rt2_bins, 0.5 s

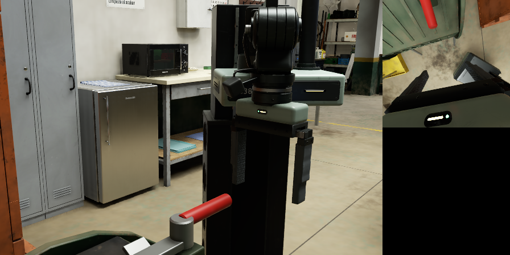R 607 -109 951, 0 0 -100, -74 -67 0, 110. Camera 1229 -270 1194, -97 5 -22, 5 100 0

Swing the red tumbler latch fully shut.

1 128 128 128 128 128 128 1
